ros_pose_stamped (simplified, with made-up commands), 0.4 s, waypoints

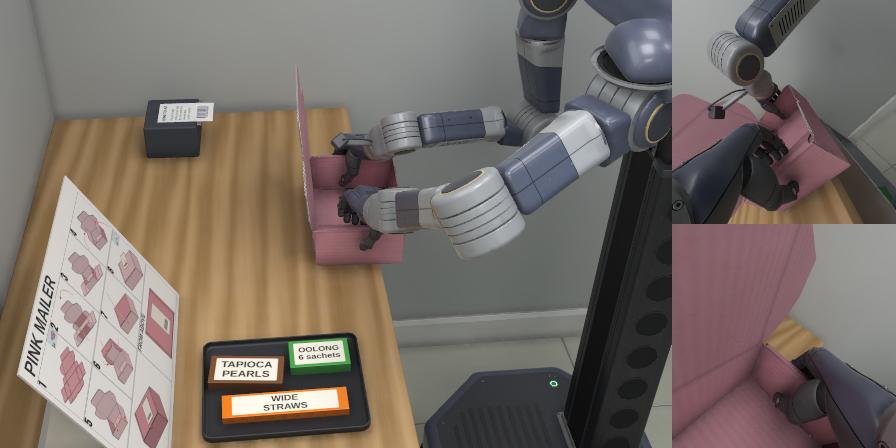R 427 -246 27, 23 -11 -97, 26 -95 17, 2, tips 17 39 123, 20 59 124, 4 54 125, -11 50 118, -27 55 110. L 412 -24 60, 25 -25 -94, 3 97 -25, 40, tips 16 -22 124, 21 -77 125, 4 -77 125, -12 -75 122, -27 -77 109. Base. Camera 590 1272 1080, -8 -79 -61, -100 9 1
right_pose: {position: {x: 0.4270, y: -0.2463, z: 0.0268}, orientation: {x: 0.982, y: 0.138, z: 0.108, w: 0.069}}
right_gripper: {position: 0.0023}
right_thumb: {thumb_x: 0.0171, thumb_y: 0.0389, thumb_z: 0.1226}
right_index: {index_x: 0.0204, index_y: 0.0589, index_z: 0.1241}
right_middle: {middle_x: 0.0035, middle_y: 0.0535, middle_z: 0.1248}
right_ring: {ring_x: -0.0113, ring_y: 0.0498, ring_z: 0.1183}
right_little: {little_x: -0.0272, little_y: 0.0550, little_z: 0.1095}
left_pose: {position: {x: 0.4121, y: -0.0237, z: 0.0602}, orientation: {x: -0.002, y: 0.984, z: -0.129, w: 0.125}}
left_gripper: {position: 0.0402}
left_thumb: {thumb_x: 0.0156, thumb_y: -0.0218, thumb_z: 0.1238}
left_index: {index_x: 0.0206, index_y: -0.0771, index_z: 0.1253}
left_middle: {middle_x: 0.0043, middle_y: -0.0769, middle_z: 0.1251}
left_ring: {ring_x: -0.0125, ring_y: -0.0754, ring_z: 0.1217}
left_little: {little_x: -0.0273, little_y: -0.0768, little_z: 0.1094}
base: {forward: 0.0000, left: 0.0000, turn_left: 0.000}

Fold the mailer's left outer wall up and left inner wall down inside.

right_pose: {position: {x: 0.4269, y: -0.2460, z: 0.0223}, orientation: {x: 0.983, y: 0.132, z: 0.105, w: 0.069}}
right_gripper: {position: 0.0000}
right_thumb: {thumb_x: 0.0107, thumb_y: 0.0605, thumb_z: 0.1135}
right_index: {index_x: 0.0205, index_y: 0.0409, index_z: 0.1166}
right_middle: {middle_x: 0.0048, middle_y: 0.0417, middle_z: 0.1182}
right_ring: {ring_x: -0.0110, ring_y: 0.0467, ring_z: 0.1166}
right_little: {little_x: -0.0272, little_y: 0.0554, little_z: 0.1095}
left_pose: {position: {x: 0.4203, y: -0.0192, z: 0.0371}, orientation: {x: 0.003, y: 0.983, z: -0.079, w: 0.166}}
left_gripper: {position: 0.0300}
left_thumb: {thumb_x: 0.0155, thumb_y: -0.0273, thumb_z: 0.1240}
left_index: {index_x: 0.0205, index_y: -0.0708, index_z: 0.1254}
left_middle: {middle_x: 0.0041, middle_y: -0.0722, middle_z: 0.1251}
left_ring: {ring_x: -0.0125, ring_y: -0.0692, ring_z: 0.1217}
left_little: {little_x: -0.0273, little_y: -0.0705, little_z: 0.1094}
base: {forward: 0.0001, left: -0.0001, turn_left: -0.001}
